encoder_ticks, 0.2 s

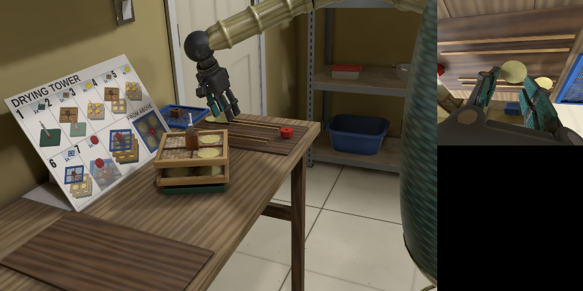R joints 101 38 63 89 -92 -88 -32, 821 -283 70, -5 -35 -94, 99 -14 0, 49. Torso joints 648. Camera 1 714 560, 59 -69 -43, -78 -63 -7
3197,2475,2769,3056,1004,1049,1679,49,648

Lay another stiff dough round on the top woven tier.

3217,2463,2784,3065,1024,1021,1692,49,649
